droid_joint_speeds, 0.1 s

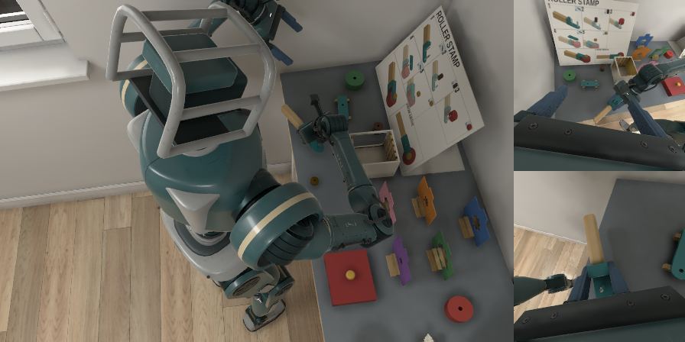R joints 44 14 -75 86 -119 55 -25, 399 108 52, 2 58 -81, 100 -4 -1, 31. L joints 22 42 1 126 -105 92 -13, 438 217 318, 44 -56 -70, -79 -62 0, 110. Torso joints 486. Base. Camera -109 -446 1270, 22 39 -89, 79 -60 -7

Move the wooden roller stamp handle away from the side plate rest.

[-0.07, -0.02, -0.05, -0.14, 0.00, -0.13, -0.15, 1.00, 0.00, 0.00, 0.00, 0.00, 0.00, 0.00, 0.00, 0.00, 0.000, 0.000, 0.000, 0.00]
